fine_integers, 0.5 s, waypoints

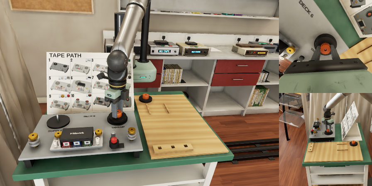R 584 -75 84, 0 0 -100, -81 59 0, 33. Base. Camera 1234 -108 509, -88 17 -45, 16 99 5
58360,-7506,8396,-14209,27968,-29,3287,0,0,0

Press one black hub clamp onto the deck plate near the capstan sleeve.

58278,-7469,7144,-14214,27976,-32,2159,0,-4,-2
